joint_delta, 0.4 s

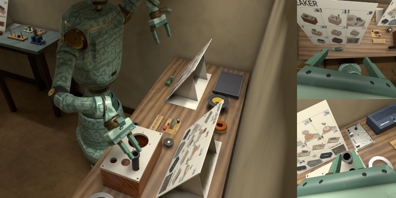R joints 54 58 -19 74 -147 76 -15, 643 -572 225, 70 -12 -70, -17 -98 -1, 32. L joints -19 136 54 137 -98 73 53, 409 167 331, 42 -7 -90, -16 -99 0, 110. Torso joints 273. Base. Camera 972 -1092 963, -36 70 -62, 88 47 0

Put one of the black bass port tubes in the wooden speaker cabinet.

R463501523517506464519489 B500500500
